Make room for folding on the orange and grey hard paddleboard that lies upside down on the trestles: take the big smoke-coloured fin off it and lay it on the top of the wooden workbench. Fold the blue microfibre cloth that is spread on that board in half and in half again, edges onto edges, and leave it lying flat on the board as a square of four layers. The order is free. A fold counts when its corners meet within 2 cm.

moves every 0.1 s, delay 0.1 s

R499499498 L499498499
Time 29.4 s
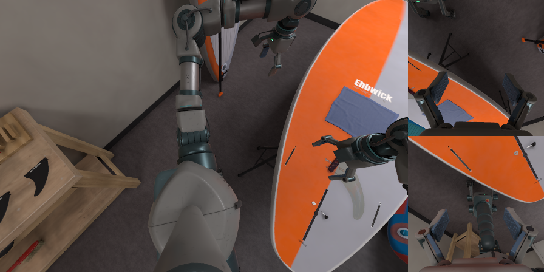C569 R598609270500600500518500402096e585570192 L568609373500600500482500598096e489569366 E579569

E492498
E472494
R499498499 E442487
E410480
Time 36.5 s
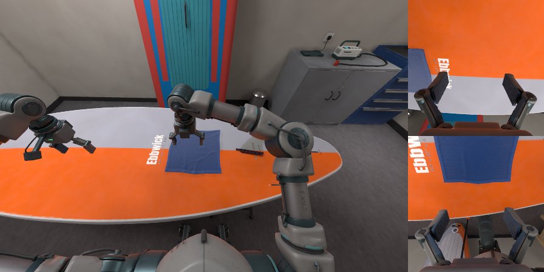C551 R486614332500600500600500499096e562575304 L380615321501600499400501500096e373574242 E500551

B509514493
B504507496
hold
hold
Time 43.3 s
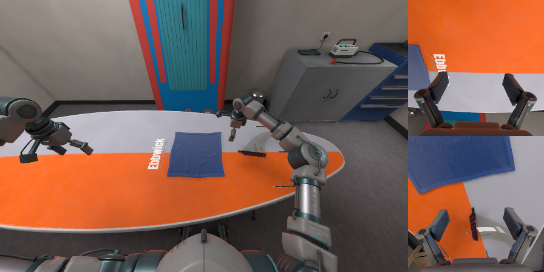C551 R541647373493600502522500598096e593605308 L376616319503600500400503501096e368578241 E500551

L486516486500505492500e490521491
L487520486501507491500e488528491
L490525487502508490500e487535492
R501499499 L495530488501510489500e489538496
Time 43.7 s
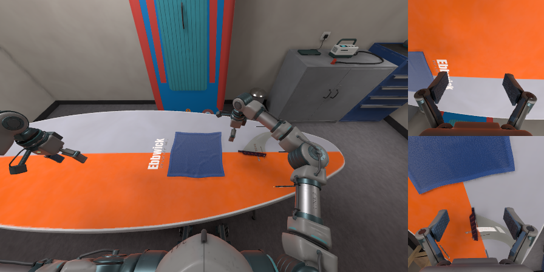C551 R541647372493600502522500598096e593605308 L370623314515599501402515509096e363589235 E500551

L502534492502513488500e491541499
L509537497503516487500
Re498500501 L519538502504519485500e496550512
L529539507505521485500e500551519
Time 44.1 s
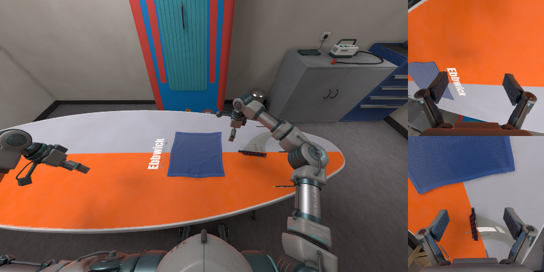C551 R541647373494600502522500598096e593605308 L370638312534594500410532529096e359609235 E500551

Re496499501 L539536514505519485500e505550526
L549529524503514485500e511551536
L556520532501508485500e515541543
L561513535499505486500e518529545
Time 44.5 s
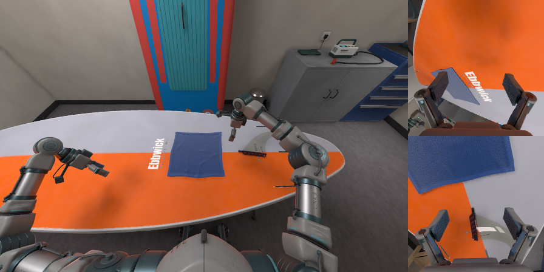C551 R541647373494600502522500598096e593605308 L387655319554584493431549554096e361630245 E500551

L566506536498505489500e521520548
L569499535499505492500e524511550
L567496533500507496500e526503549
L557496531504510500500e526493547
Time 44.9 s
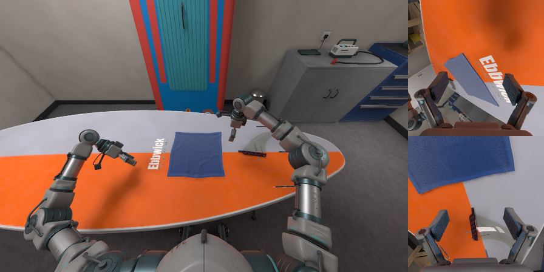C551 R541647372494600502522500598096e593605308 L415659335567573485446561558096e369639266 E500551

L545498530508512505500e526486543
L533499530512513510500e525480538
L524498529514514513500e524476534
L518495527514515514500e524473530
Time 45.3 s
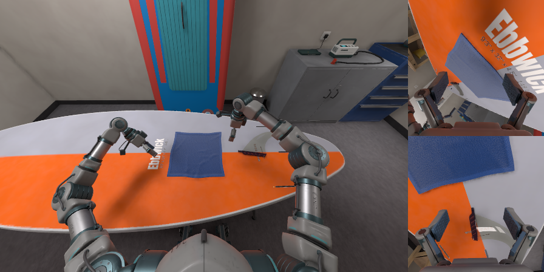C551 R541647372494600502522500598096e593605308 L436659349558579480455551573096e380634285 E500551

L513492526514514514500e523471526
L508489525513513515500e523471522
L504487522512511515500e521472518
L502485520511510514500e519472514
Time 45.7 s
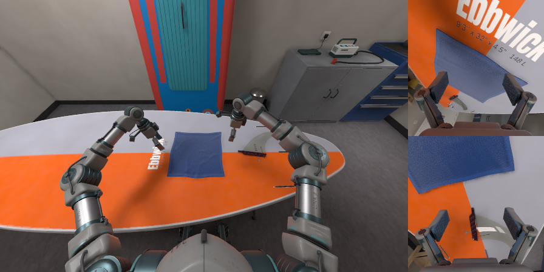C551 R541647372494600502522500598096e592605308 L442657361536592486466527590096e390621296 E500551

L500485517510508513500e517475511
L499485515508507511500e517479510
L498486511507506510500e513482506
L497489508505504508500e511486505
